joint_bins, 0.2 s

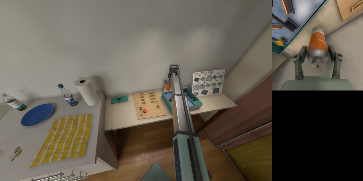R joints -37 94 215 215 -3 -83 15, 800 558 132, 20 8 -98, -39 92 0, 67. Torso joints 596. Base. Camera 10 230 789, 48 53 -70, 74 -67 0

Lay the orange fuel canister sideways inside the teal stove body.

128 128 128 128 128 128 128 87 128 128 128 128
